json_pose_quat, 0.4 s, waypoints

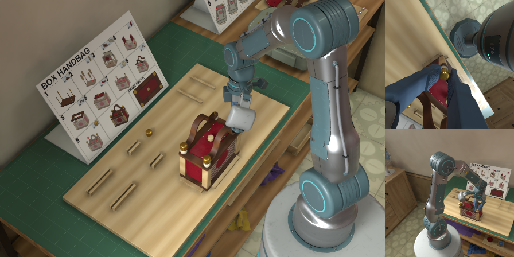R 392 -75 163, -12 10 -99, -75 64 16, 21. Camera -260 774 1404, 45 -46 -76, -71 -70 0
{"arm": {"position": [0.392, -0.075, 0.163], "rotation": [0.033, 0.417, -0.906, -0.072], "gripper": 0.021}}

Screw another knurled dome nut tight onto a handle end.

{"arm": {"position": [0.399, -0.072, 0.163], "rotation": [-0.004, -0.020, -0.997, -0.081], "gripper": 0.000}}
